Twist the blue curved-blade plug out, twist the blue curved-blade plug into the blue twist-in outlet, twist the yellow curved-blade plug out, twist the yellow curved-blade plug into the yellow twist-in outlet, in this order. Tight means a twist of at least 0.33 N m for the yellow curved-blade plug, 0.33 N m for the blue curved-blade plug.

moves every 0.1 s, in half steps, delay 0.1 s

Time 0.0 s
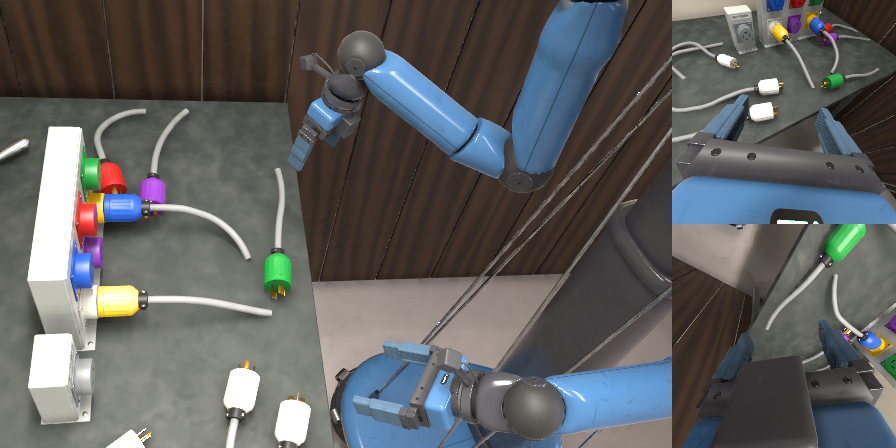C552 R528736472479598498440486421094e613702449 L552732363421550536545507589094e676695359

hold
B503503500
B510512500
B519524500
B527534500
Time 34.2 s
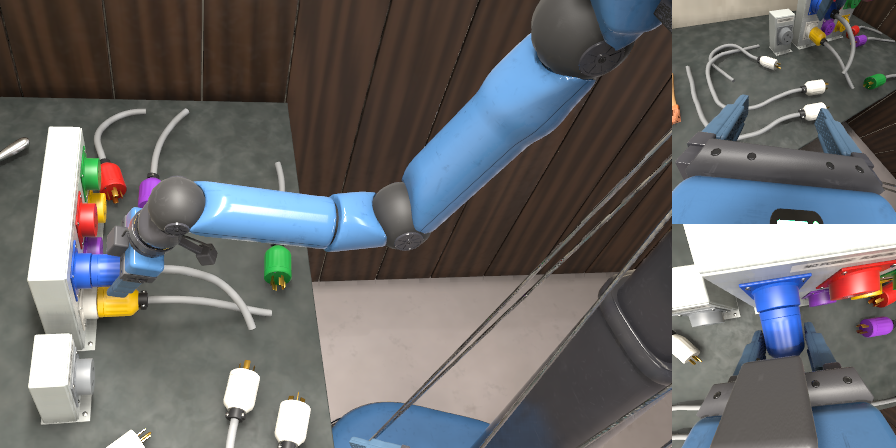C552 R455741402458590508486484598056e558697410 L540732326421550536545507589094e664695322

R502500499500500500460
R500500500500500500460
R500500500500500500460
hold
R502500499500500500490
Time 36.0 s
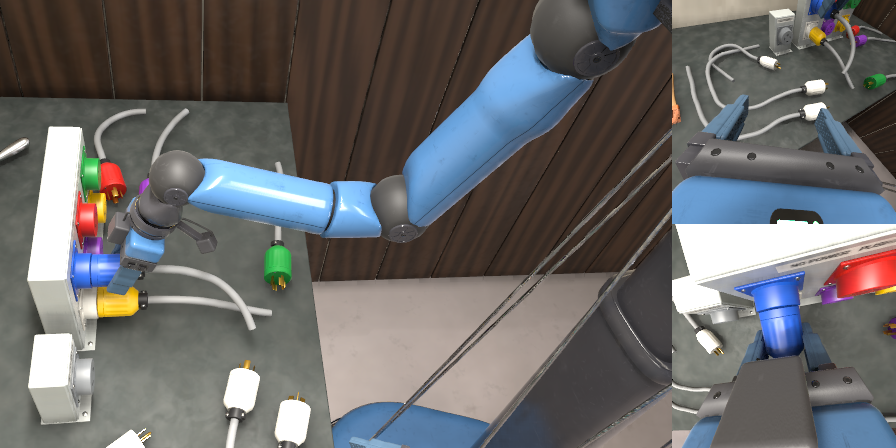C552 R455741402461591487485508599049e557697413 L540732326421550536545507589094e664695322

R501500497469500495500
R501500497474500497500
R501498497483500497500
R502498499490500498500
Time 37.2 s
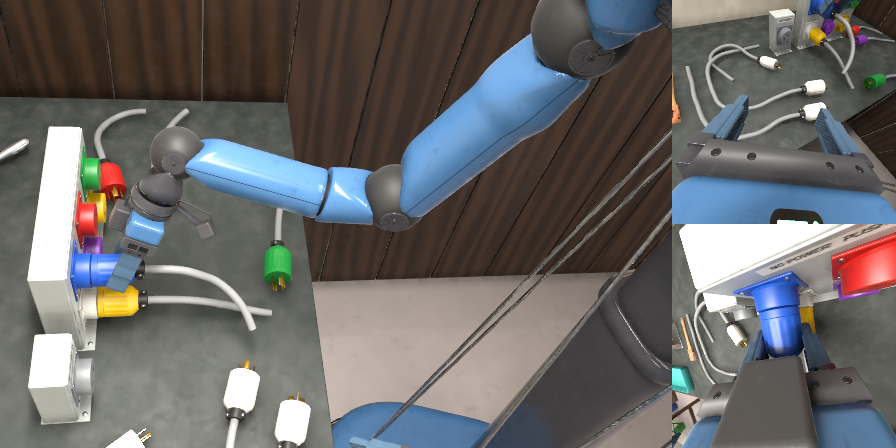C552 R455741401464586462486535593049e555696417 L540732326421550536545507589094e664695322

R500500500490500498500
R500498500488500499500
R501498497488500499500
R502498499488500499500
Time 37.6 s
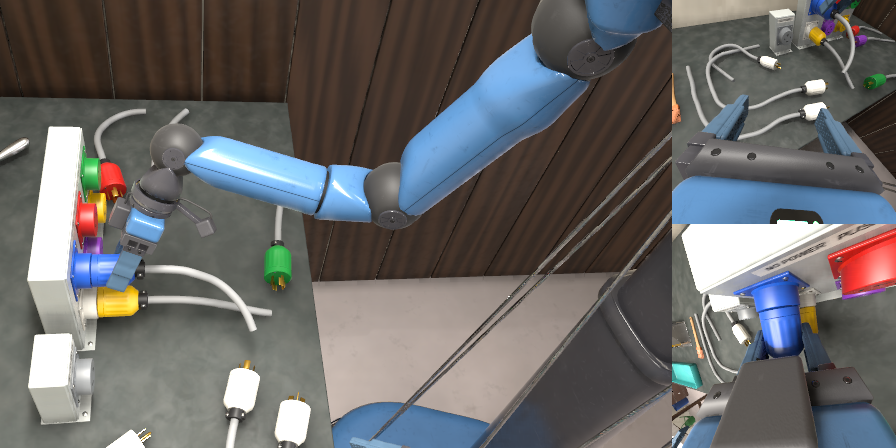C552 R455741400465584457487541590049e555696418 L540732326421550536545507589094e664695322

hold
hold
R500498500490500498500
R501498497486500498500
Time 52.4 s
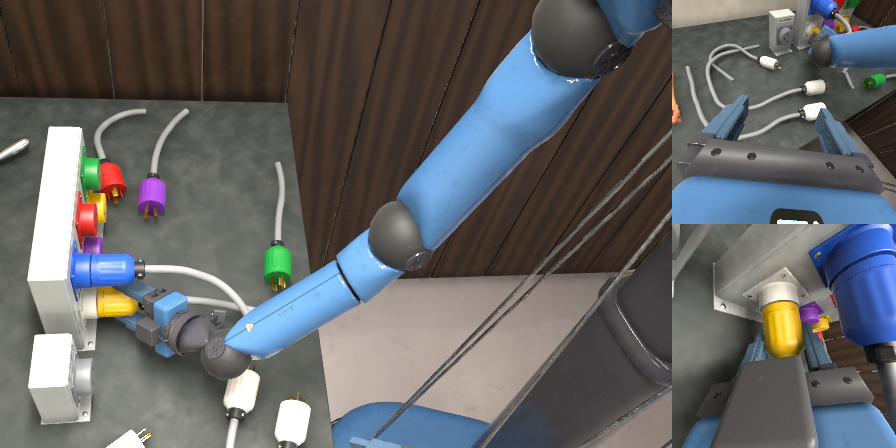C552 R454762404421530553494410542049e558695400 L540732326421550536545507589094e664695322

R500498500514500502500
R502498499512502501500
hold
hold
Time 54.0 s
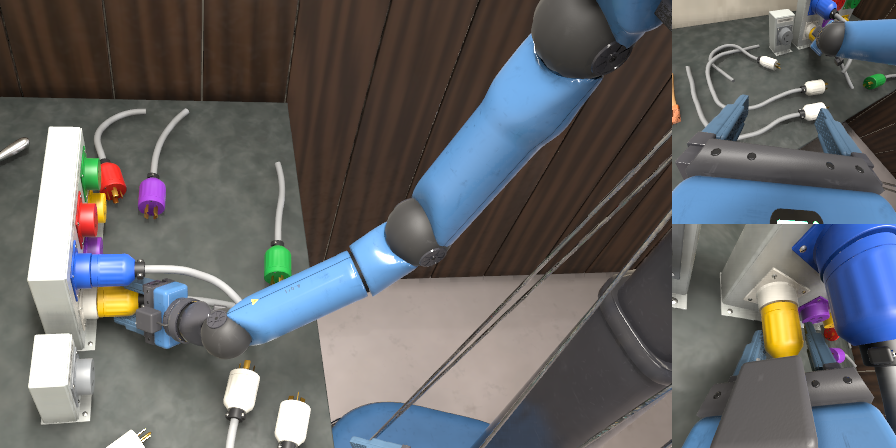C552 R454763404423546544491424564056e564698404 L540732326421550536545507589094e664695322

hold
hold
hold
R501498502500500500460
R501498502500500500460
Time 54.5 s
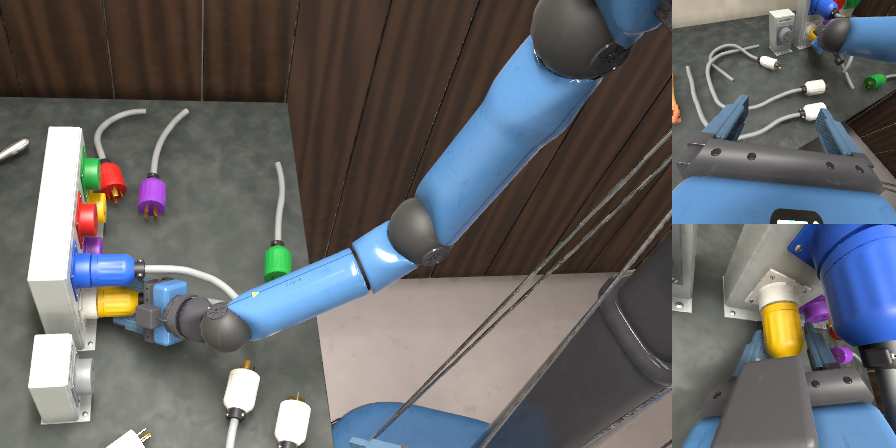C552 R454763404423548541491427567056e566699405 L540732326421550536545507589094e664695322

R500500500500500500460
hold
R500498500500500500460
R500498500500500500490
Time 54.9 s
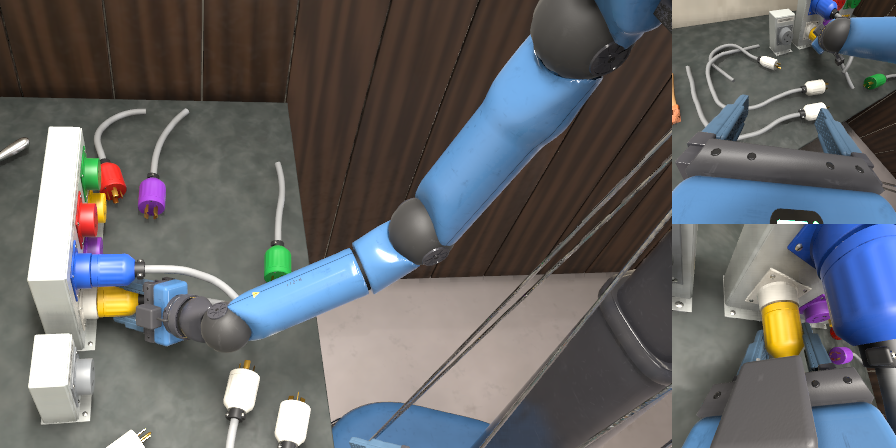C552 R454763404423548541491427567049e566699406 L540732326421550536545507589094e664695322

R500498500503500501490
R501496502507500501490
R501496502510500502500
R501496502512500501500
R501498502512500501500
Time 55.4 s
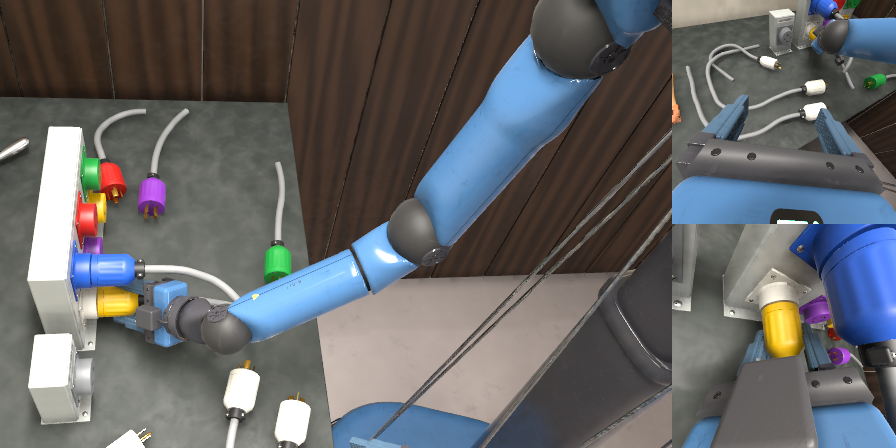C552 R454763404422546543491425565049e565699405 L540732326421550536545507589094e664695322

hold
hold
R501498502505500502500
R499498503507500501500
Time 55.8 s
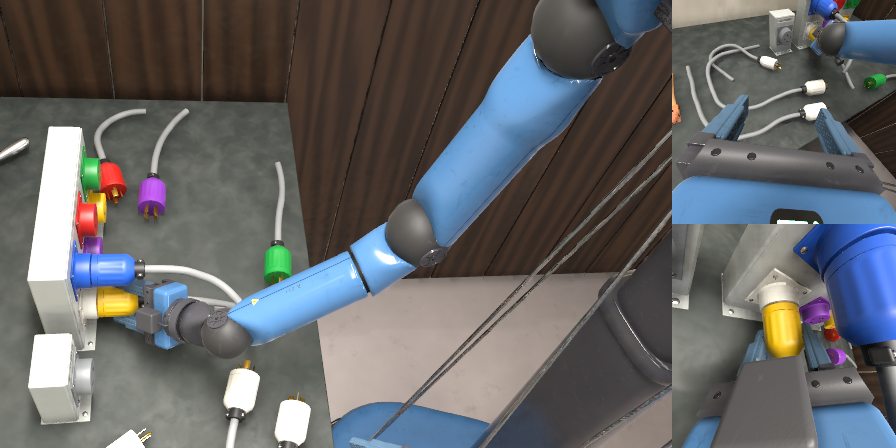C552 R454763404422544544491422562049e565698405 L540732326421550536545507589094e664695322

hold
hold
R501498502507500501500
hold
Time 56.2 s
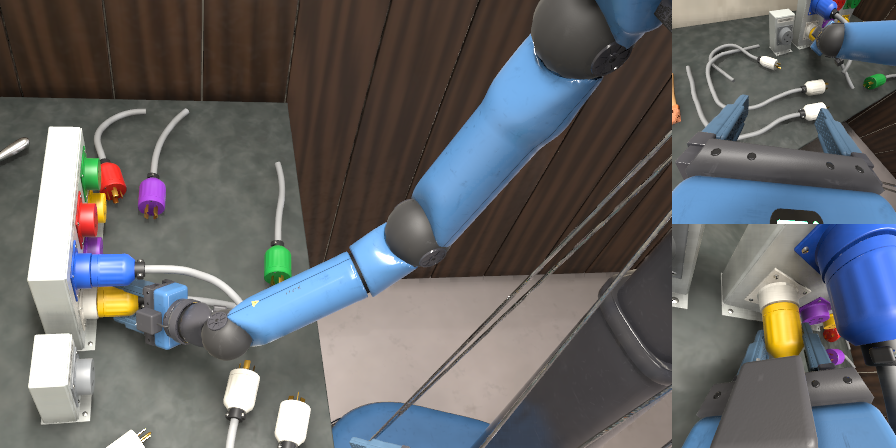C552 R454763404422543545491421561049e564698404 L540732326421550536545507589094e664695322

hold
R501498502507502501500
hold
R499498503507500501500
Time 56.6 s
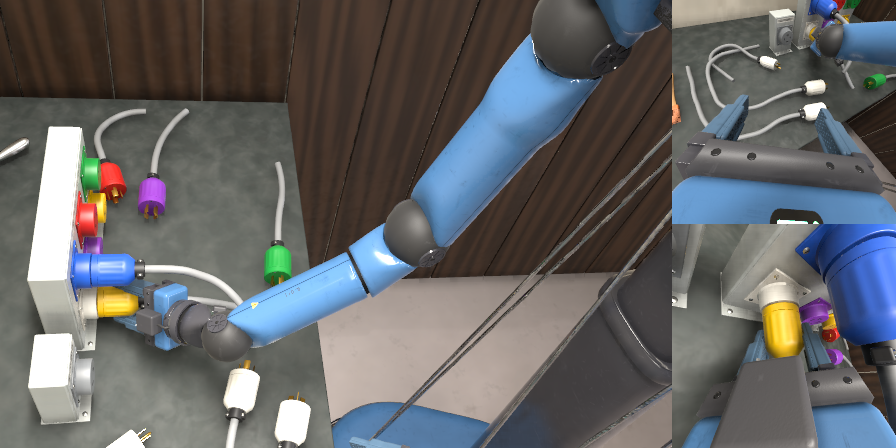C552 R454763404422542546492420559049e564698404 L540732326421550536545507589094e664695322

hold
hold
R501498502507500501500
hold
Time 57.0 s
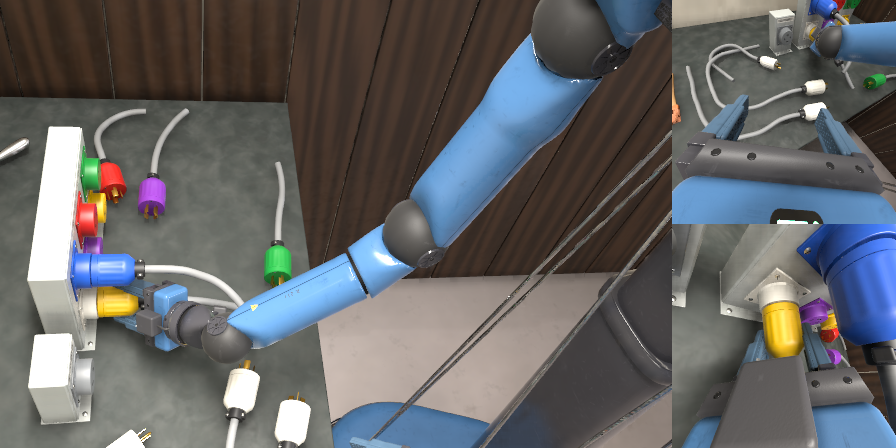C552 R454763404421541546492419558049e563698404 L540732326421550536545507589094e664695322

hold
hold
R501498502507500501500
hold
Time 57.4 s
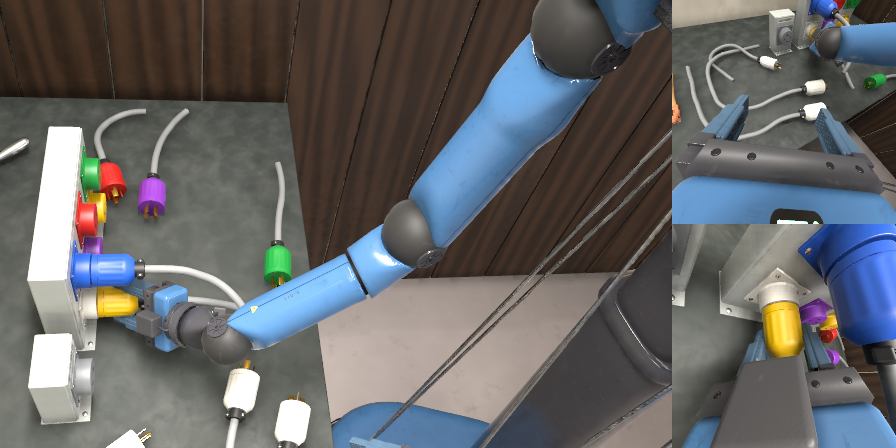C552 R454762404421540547492418557049e563698403 L540732326421550536545507589094e664695322

R501498502507502501500
hold
R501498502507500501500
hold
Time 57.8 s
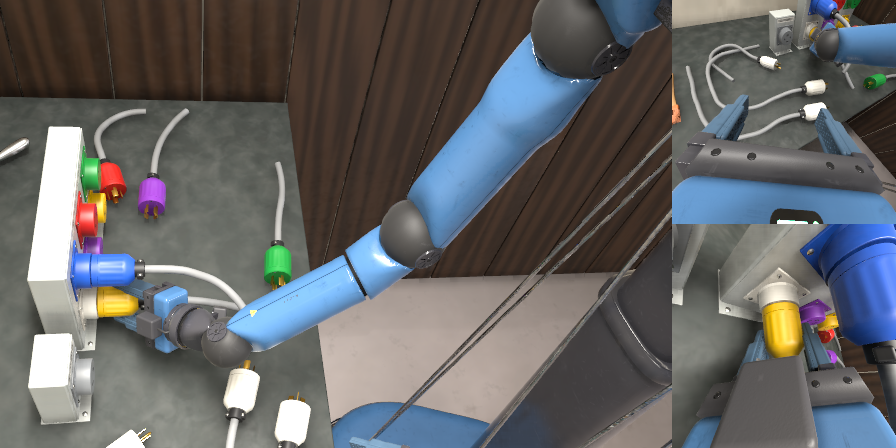C552 R454762404421539548492416554049e562697403 L540732326421550536545507589094e664695322

R501498502507500501500
R501498502507500501500
R501498502507500501500
hold
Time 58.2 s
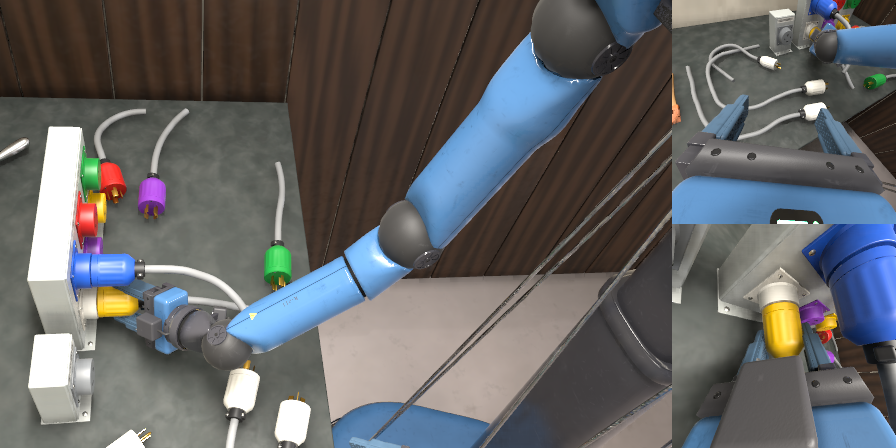C552 R454762404421537549493415552049e561697402 L540732326421550536545507589094e664695322

hold
R501498502504502500500
hold
R501498502507500501500
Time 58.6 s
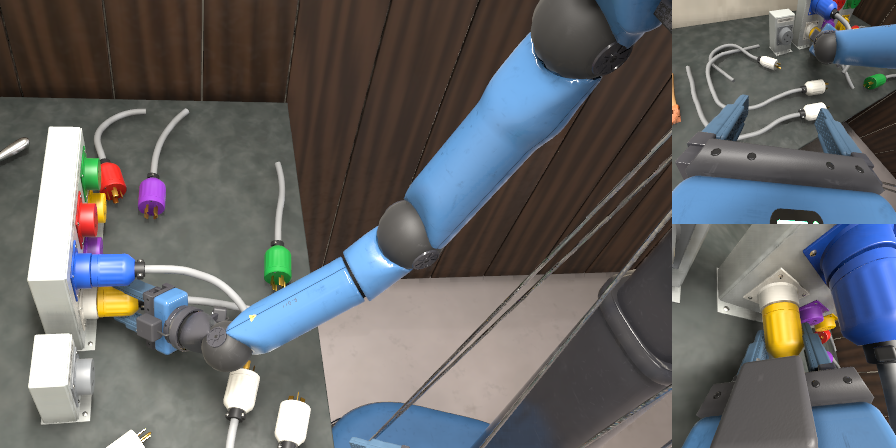C552 R454762404421536550493414551049e561697402 L540732326421550536545507589094e664695322

hold
R501498502507500501500
hold
R501498502506500499500
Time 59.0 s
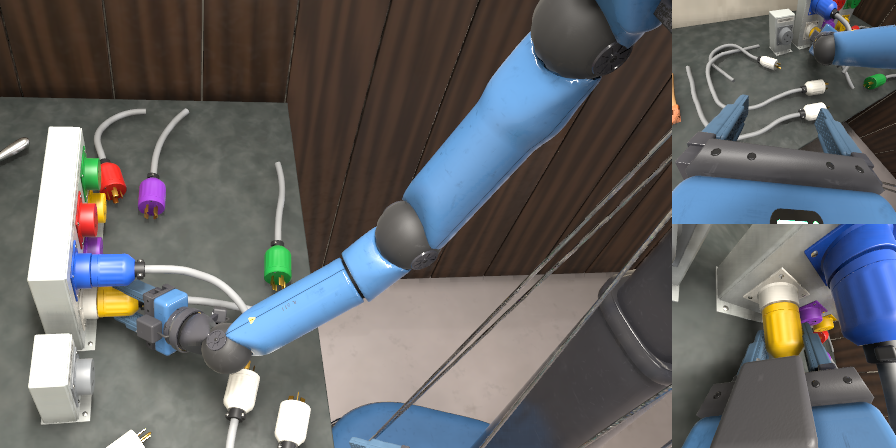C552 R454762404421534551493413548049e560697402 L540732326421550536545507589094e664695322

R501498502507500501500
R499498503507500501500
R499498503506500499500
R499498503507502501500
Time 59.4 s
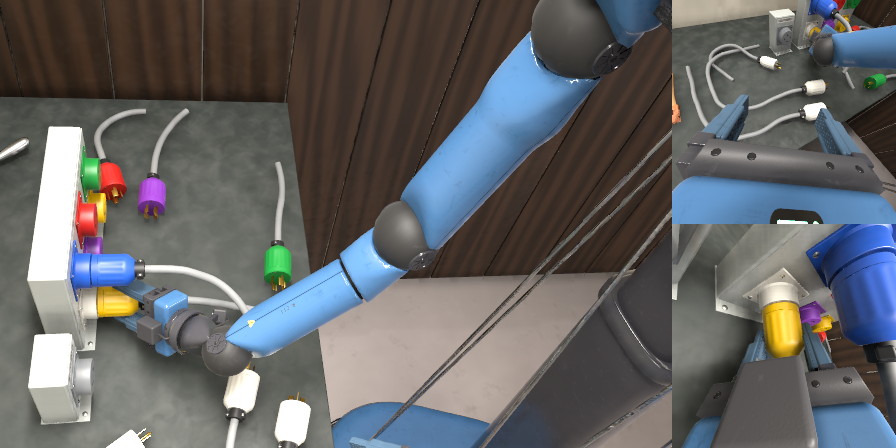C552 R454762404421533551493412546049e559696401 L540732326421550536545507589094e664695322

R501498502509502500500
R501498502509500500500
hold
R501496502507500501500
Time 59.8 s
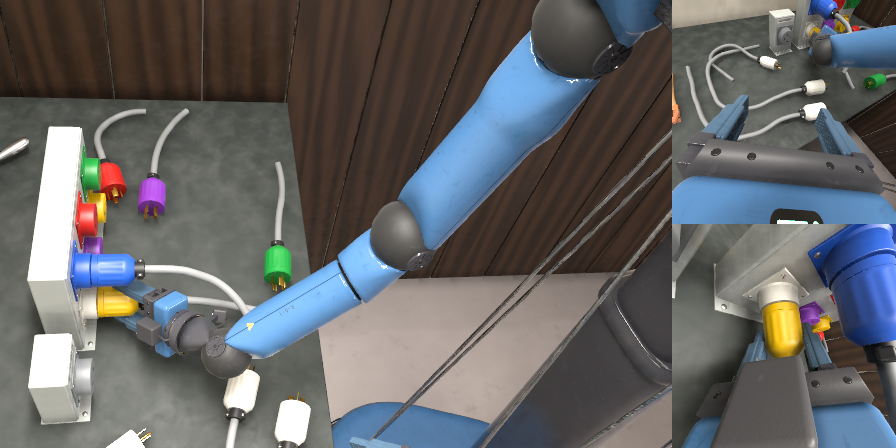C552 R454762404421531552494410544049e558696400 L540732326421550536545507589094e664695322

R501496502509500500500
hold
R501496502507500501500
R501496502510500502500
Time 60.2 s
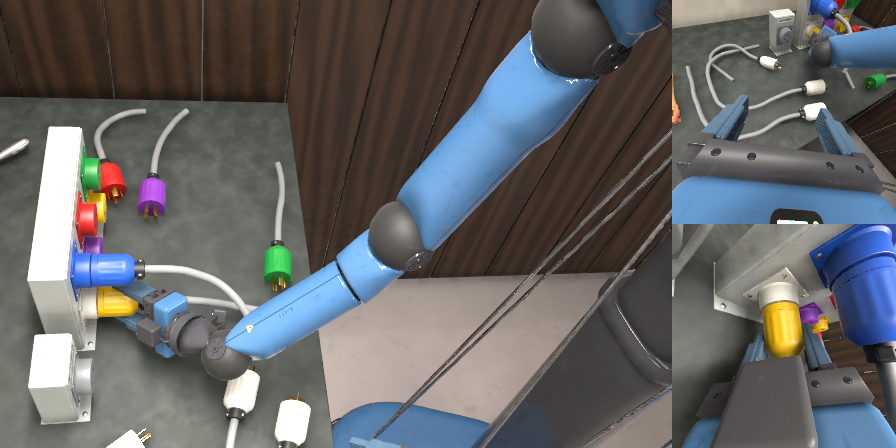C552 R454762404421530553494409542049e558695400 L540732326421550536545507589094e664695322

hold
R501496502509500500500
R501496502510500502500
R501496502510500502500
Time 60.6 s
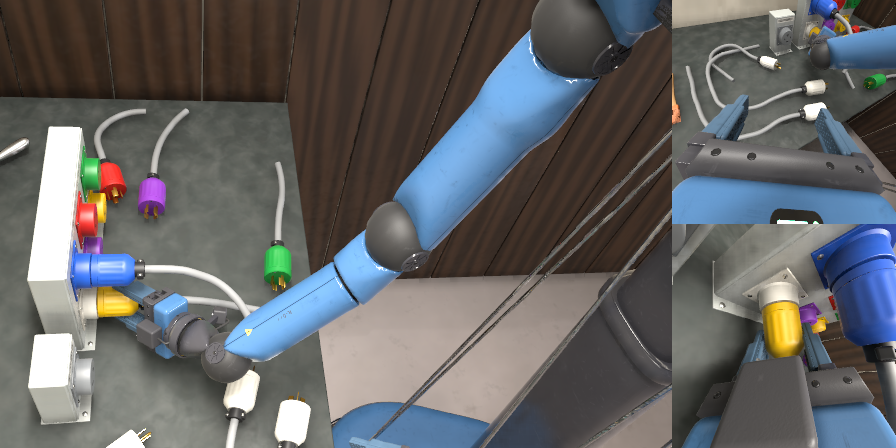C552 R454762404421528554494408539049e556695399 L540732326421550536545507589094e664695322

R501496502510500502500
hold
hold
hold
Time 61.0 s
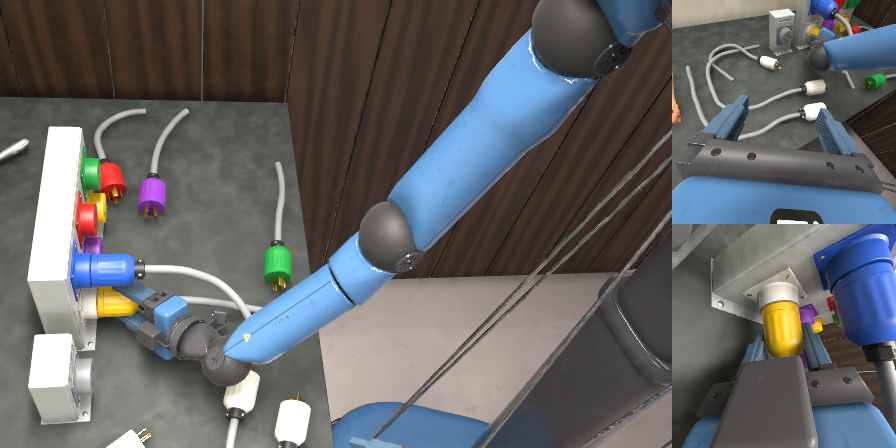C552 R454762404420525555495406535049e553693397 L540732326421550536545507589094e664695322

R501496502504500500510
R501496502504500500507
hold
hold
R500500500495500498500
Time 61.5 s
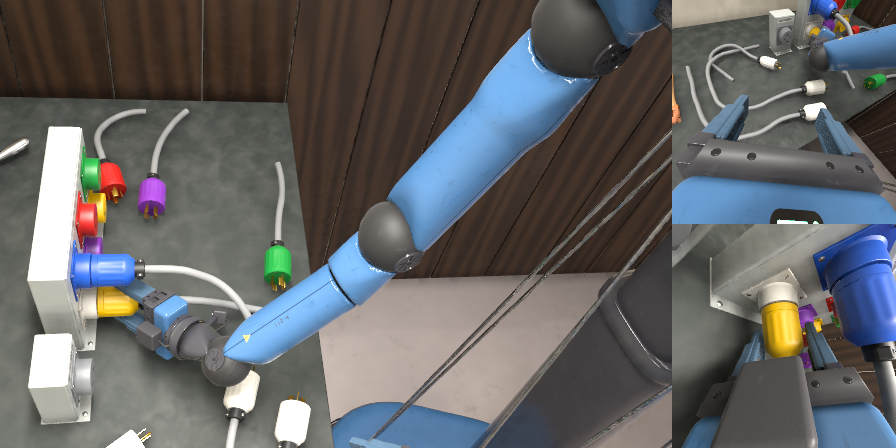C552 R454762405420524555495406533059e553693397 L540732326421550536545507589094e664695322

R500502500480502496500
R502504499474502497500
R502502499474500497500
R502500499481498498500
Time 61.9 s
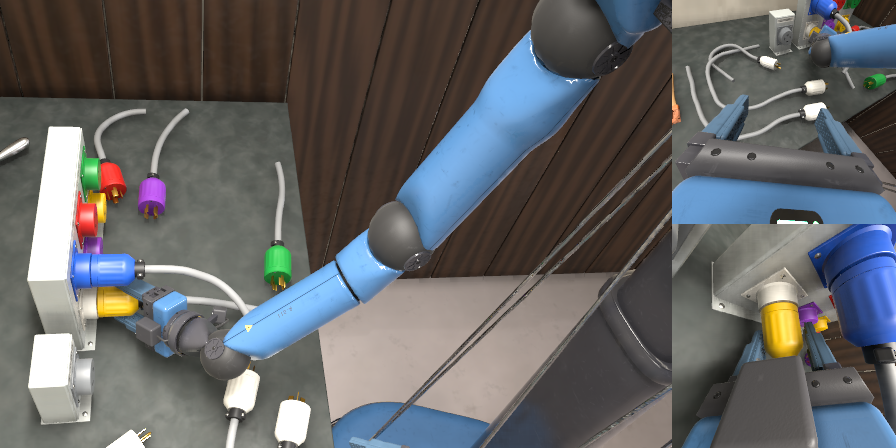C552 R454762405421532553494410544056e558696400 L540732326421550536545507589094e664695322

hold
hold
R499500498
hold
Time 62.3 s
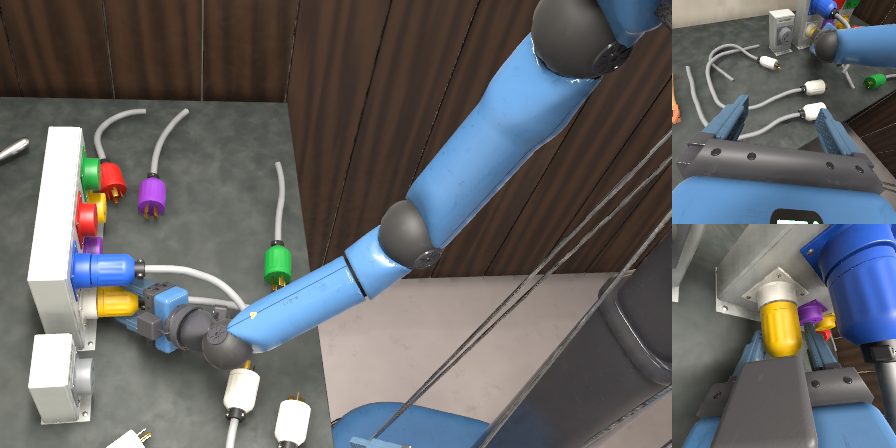C552 R454762404421537549492414551056e562697402 L540732326421550536545507589094e664695322

hold
R503500501500500500460
R501500502500500500460
R500500500500500500460
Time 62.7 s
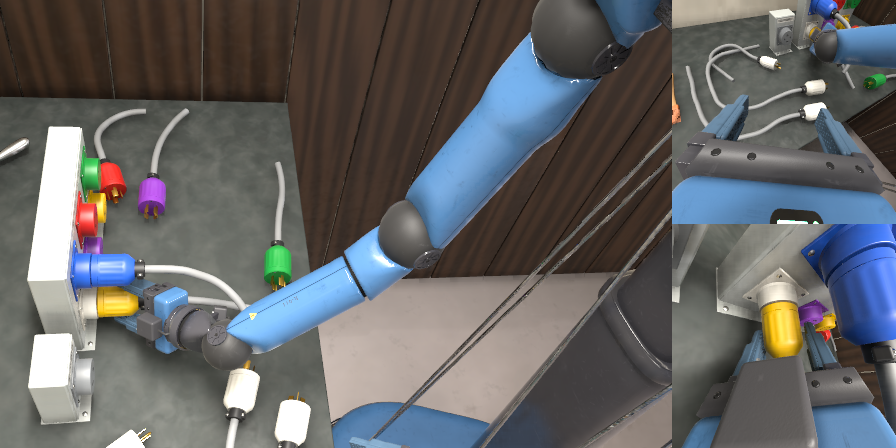C552 R454762404421537549492414551056e562697402 L540732326421550536545507589094e664695322

hold
hold
R500496500500500500490
R500496500500500500490
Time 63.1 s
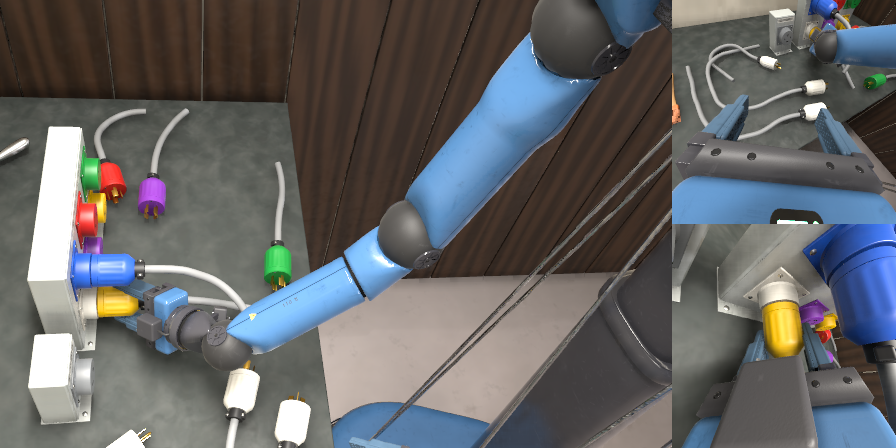C552 R454762404421537549492414551049e562697402 L540732326421550536545507589094e664695322

R500498500504500500490
R500498500507500501500
R500498500510500502500
R500498500510500502500
R501500502507500501500
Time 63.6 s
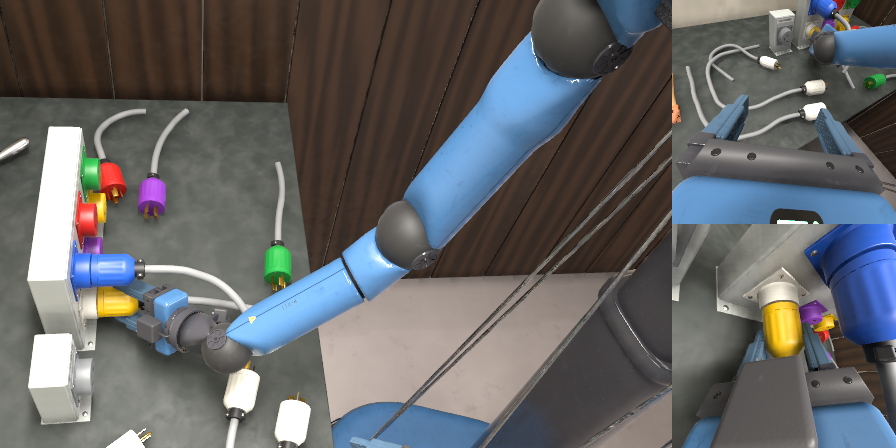C552 R454762404421535551493413548049e560696401 L540732326421550536545507589094e664695322

R501500502507500501500
hold
R501498502506500499500
hold
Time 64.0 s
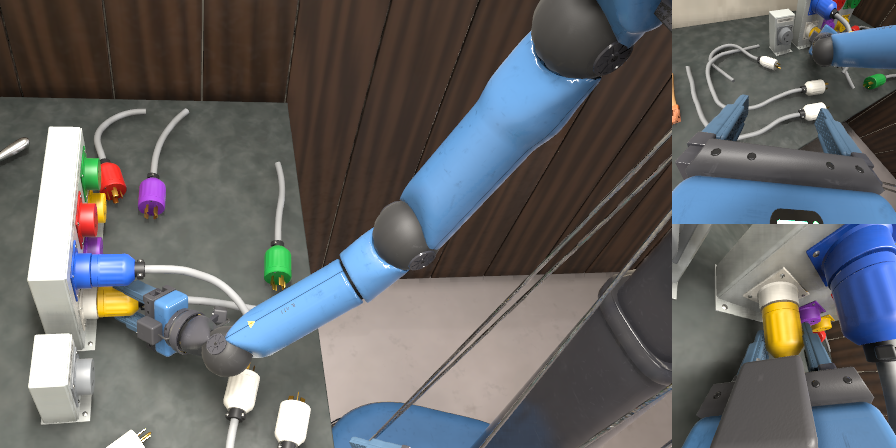C552 R454762404421533552493411546049e559696401 L540732326421550536545507589094e664695322

R500500500506500499500
hold
R500500500504500500500
R500500500504500500500
